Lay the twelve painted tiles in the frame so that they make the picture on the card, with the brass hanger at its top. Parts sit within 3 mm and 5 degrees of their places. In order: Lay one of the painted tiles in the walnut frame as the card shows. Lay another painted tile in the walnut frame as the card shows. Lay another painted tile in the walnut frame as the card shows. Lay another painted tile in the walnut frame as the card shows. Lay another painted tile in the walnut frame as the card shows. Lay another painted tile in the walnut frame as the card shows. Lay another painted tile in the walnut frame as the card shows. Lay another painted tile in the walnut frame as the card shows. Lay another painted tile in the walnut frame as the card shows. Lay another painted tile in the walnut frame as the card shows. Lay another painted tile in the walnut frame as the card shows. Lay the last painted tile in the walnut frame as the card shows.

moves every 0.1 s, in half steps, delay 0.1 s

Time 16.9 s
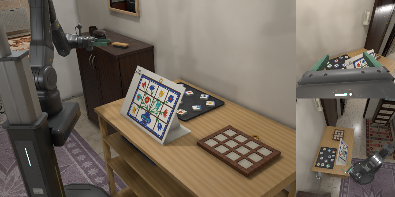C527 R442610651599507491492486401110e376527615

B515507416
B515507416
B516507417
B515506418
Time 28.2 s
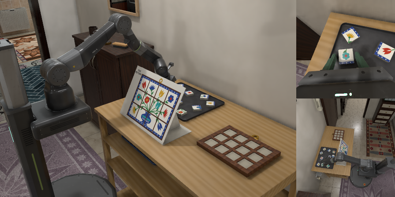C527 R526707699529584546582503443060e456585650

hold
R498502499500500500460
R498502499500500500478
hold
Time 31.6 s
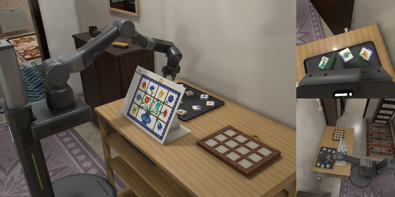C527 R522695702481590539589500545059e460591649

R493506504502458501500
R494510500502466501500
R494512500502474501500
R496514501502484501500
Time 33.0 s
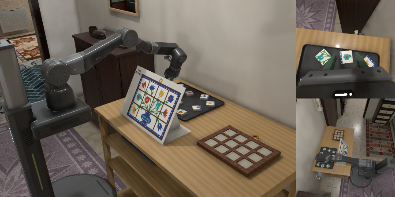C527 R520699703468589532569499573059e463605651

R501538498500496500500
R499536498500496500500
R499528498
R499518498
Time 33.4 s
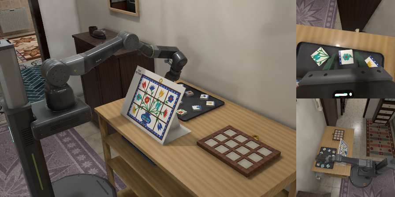C527 R521706703467589531567500574059e464610652

R500510500
R498508499
hold
R498502499
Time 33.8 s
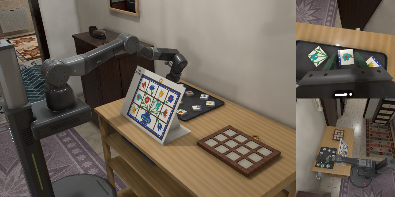C527 R520709703466589531567500574059e464613652

hold
R498500499500500500460
R498500499500500500460
R498500499500500500460
R498502499500500500460
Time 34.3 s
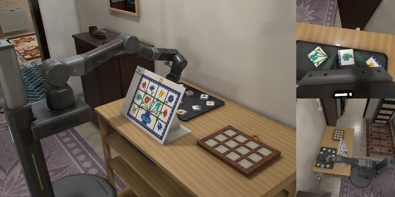C527 R521709703466589531567500574050e464613652

R498502499500500500490
R498502499500500500490
R498502499500500500490
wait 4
R498494499
R498486499
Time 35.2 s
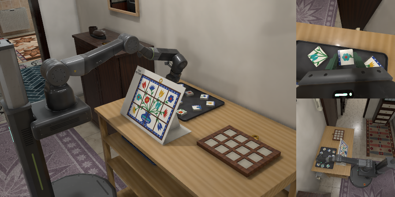C527 R520708703466589531567500574049e464613652

R500472500
R499462496
R503452482500506500500
R507448464498516501500
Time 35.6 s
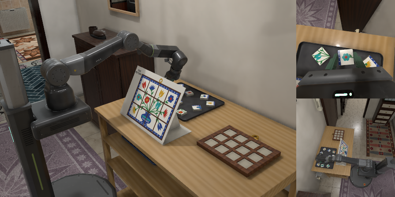C527 R521701701467589531568500573049e464606650

R516452436496528501500
R520464408495540503500
R526476389494548505500
R528488383494552505500
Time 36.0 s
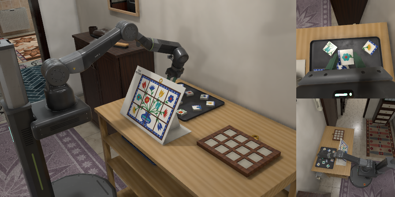C527 R526693683475590536586503551049e465590639

R528498381493554502500
R528502381493552502500
R527504391496548501500
R524506403496544501500
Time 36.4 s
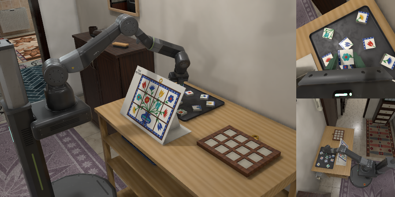C527 R532693659488591540599506515049e467581625

R517506424498534501500
R513506445498524499500
R506504466498516499500
R502502480498508499500
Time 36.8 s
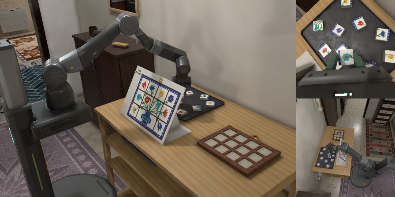C527 R536694647496591540600507496049e468579619

hold
hold
hold
R498500501501502498500
B500499500
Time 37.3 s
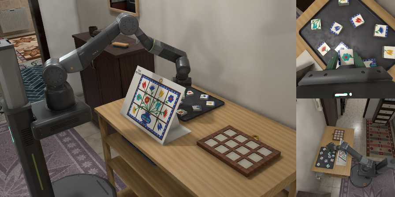C527 R536694645497592540600507493049e468578617

R498500499500500500500 B500492500
B500479499
B500463499
B500451500
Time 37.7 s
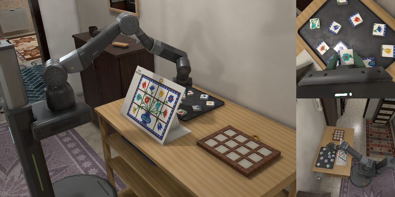C527 R539694640497592540600506493049e473578610

B500444500
B499442499
R498500501 B499444499
B500451499
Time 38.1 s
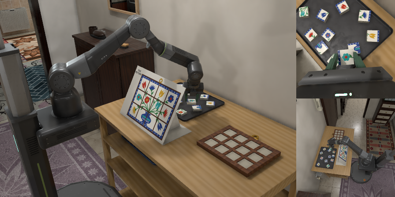C527 R553694620497592540600506493049e487578590

B500462500
B500476500
hold
hold
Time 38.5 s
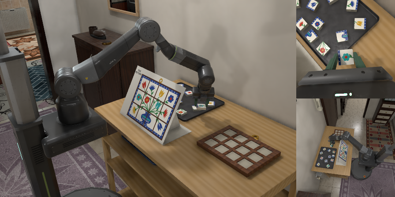C527 R561694608497591540600507493049e493578581

hold
hold
hold
hold
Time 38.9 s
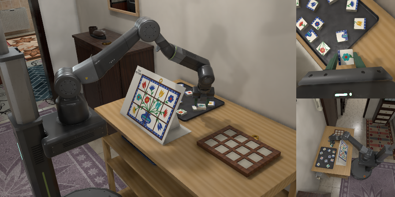C527 R561694608497592540600506493049e493578581

hold
R498500499
R500498487500506500500
R504496472501512498500
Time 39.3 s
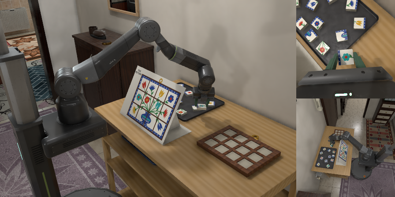C527 R561694607498592540599506491049e493578580

R509494455501520498500
R515492438499528498500
R519490418499536498500
R523490403499542496500
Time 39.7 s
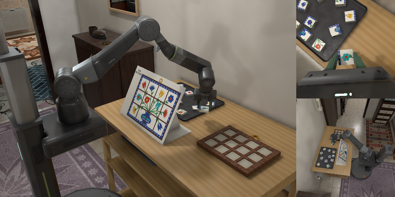C527 R564693597505592540597505475049e493575576

R526492393500546494500
R527494389500548492500
R528498385502550492500
R528504387502548494500
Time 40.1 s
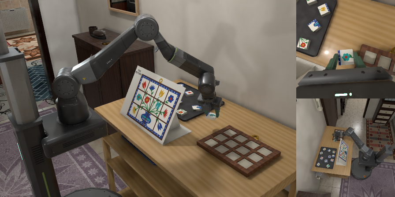C527 R572691570525590535580501440049e493571561

R525510397502544494500
R519518410502538494500
R513526435501526496500
R508530459501516498500
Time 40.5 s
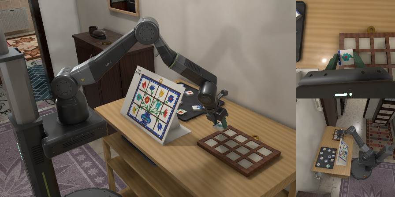C527 R577695551536589528560500420049e494574552

R502524480498508499500
R498516493
R498506499500502500500
R498502501
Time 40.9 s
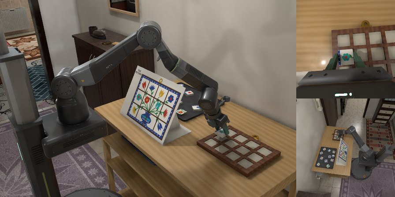C527 R577699548537589526557500418049e496577551

R498500501500500500500
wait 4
R496500501
hold
R498498501
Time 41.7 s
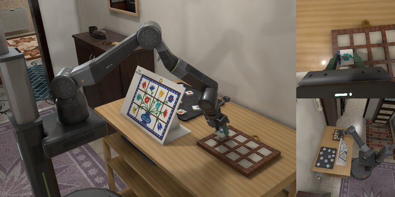C527 R577699549537589526557500418049e496577551

hold
hold
R498500501
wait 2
R496514505
R496528507500502500500
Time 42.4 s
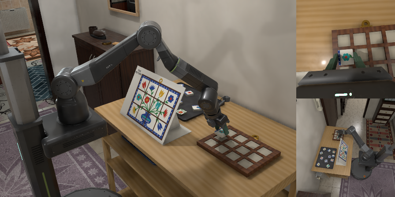C527 R577699549537589526557500418049e496577551

R496530505
R498522501
R498514501
R498510501
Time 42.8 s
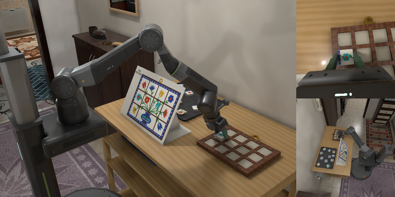C527 R577704550537589525556500417049e498581552

hold
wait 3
R498502499500500500515
R498502499500500500505
hold
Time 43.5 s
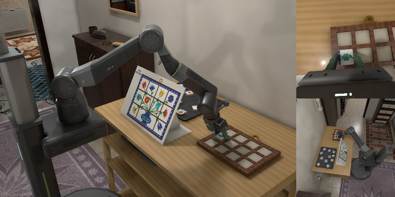C527 R577705550537589525556500417049e498581552

hold
hold
hold
R498496501
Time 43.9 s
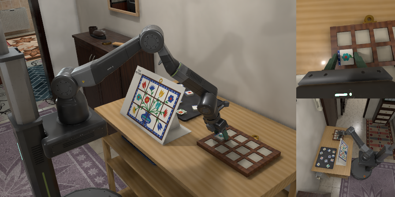C527 R577705550537589525556500417054e498581552

R498490501
R498480501
R498468499
R502462513501494498500
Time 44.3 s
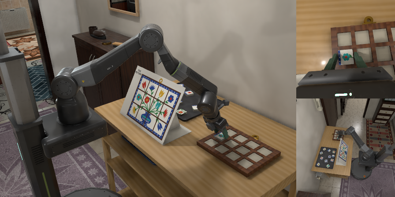C527 R577702550537589525556500417054e496578552

R507460538499484496500
R513466569498474493506
R513472594498464491500
R506482612500456494500
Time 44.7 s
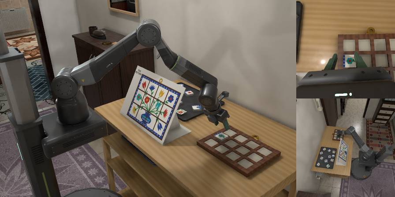C527 R579694560537588530567497426054e495575558

R498486623500450494500
R485490627500448494500
R470494627502450494500
R457496623501450496500
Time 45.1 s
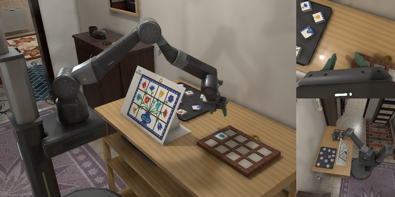C527 R577692586527587542589493456060e494576569

R448498618503450497500
R437502613504450499500
R424504607504452501500
R414506599506452502500
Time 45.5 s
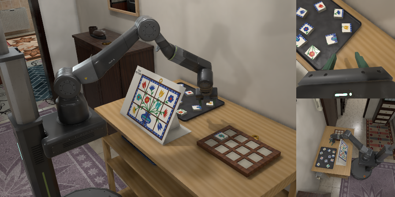C527 R567692608513586550599492486060e493576577

R404508590506452502500
R397512579507454504500
R390514573507456506500
R392520561506458508500
